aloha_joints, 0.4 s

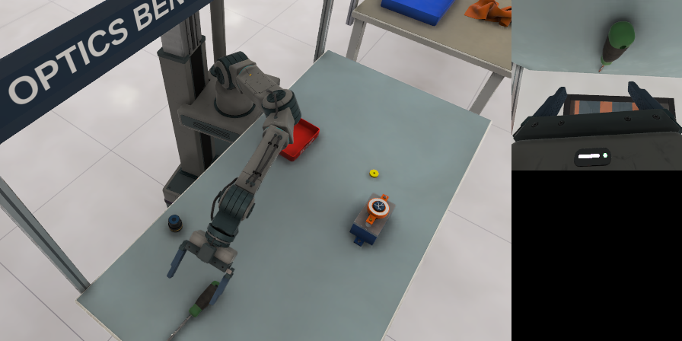R joints 36 69 -77 58 54 36 7, 317 -770 87, -15 -80 -58, 99 -11 -11, 110. Torso joints 371. Base. Camera 575 -1040 1013, -22 56 -80, 92 40 2
[0.628, 1.205, -1.340, 1.020, 0.939, 0.634, 0.118, 1.00, 0.371, 0.000, 0.000, 0.000]

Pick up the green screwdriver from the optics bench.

[0.587, 1.237, -1.416, 0.976, 0.954, 0.872, 0.356, 1.00, 0.371, 0.000, 0.000, 0.000]
